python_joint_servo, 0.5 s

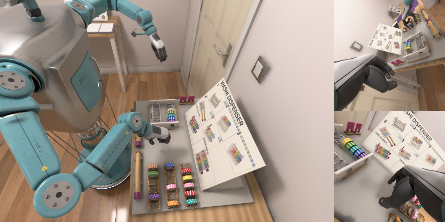R joints 54 51 -75 121 25 -70 67, 452 -184 90, 1 0 -100, 99 12 1, 31, tips 15 15 124, 15 78 125, 7 44 74. L joints 67 84 -70 125 81 -42 -9, 430 293 215, 17 2 -99, -66 75 -10, 16, tips 16 -31 124, 23 -62 125, 6 -62 125. Torso joints 347. Base. Camera 470 -543 760, 1 63 -78, 100 2 4
right.servo_j([0.946, 0.890, -1.309, 2.108, 0.439, -1.227, 1.170])
right.gripper.move(0.031)
right.move_thumb(0.015, 0.015, 0.124)
right.move_index(0.015, 0.078, 0.125)
right.move_middle(0.007, 0.044, 0.074)
left.servo_j([1.173, 1.462, -1.219, 2.183, 1.410, -0.733, -0.155])
left.gripper.move(0.016)
left.move_thumb(0.016, -0.031, 0.124)
left.move_index(0.023, -0.062, 0.125)
left.move_middle(0.006, -0.062, 0.125)
torso.move(0.347)
base.move(0.000, 0.000, 0.000)

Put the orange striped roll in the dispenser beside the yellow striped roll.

right.servo_j([0.882, 1.200, -1.331, 2.142, 0.463, -0.944, 1.124])
left.servo_j([1.173, 1.460, -1.220, 2.181, 1.409, -0.734, -0.154])
left.move_thumb(0.015, -0.031, 0.124)
left.move_index(0.024, -0.063, 0.125)
left.move_middle(0.006, -0.062, 0.126)
